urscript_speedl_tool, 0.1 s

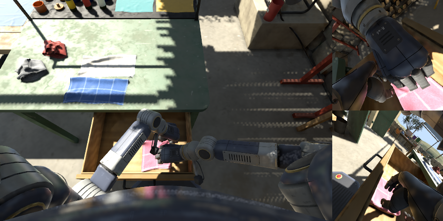R 3 761 117, -13 99 0, -99 -13 0, 28, tips 15 25 124, 21 69 126, 4 69 126, -13 69 122, -28 70 109. L 2 761 210, -24 97 1, -97 -24 0, 28, tips 15 -25 125, 21 -68 125, 4 -68 125, -13 -69 121, -27 -71 109. Base. Head 0 64. Camera 1480, 0 90 44, 100 0 0

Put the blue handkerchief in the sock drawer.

speedl(in_tool([-0.001, 0.006, -0.010, 0.00, 0.00, 0.00]), a=5) # right
rq_move(180) # right
set_thumb([0.000, 0.000, 0.000]) # right
set_index([0.000, 0.000, 0.000]) # right
set_middle([0.000, 0.000, 0.000]) # right
set_ring([0.000, 0.000, 0.000]) # right
set_little([0.000, 0.000, 0.000]) # right
speedl(in_tool([-0.008, 0.000, -0.006, 0.05, -0.02, 0.01]), a=5) # left
rq_move(181) # left
set_thumb([0.000, 0.000, 0.000]) # left
set_index([0.000, 0.000, 0.000]) # left
set_middle([0.000, 0.000, 0.000]) # left
set_ring([0.000, 0.000, 0.000]) # left
set_little([0.000, 0.000, 0.000]) # left
set_base([0.000, 0.000, 0.00])
set_head([0.00, 0.00])
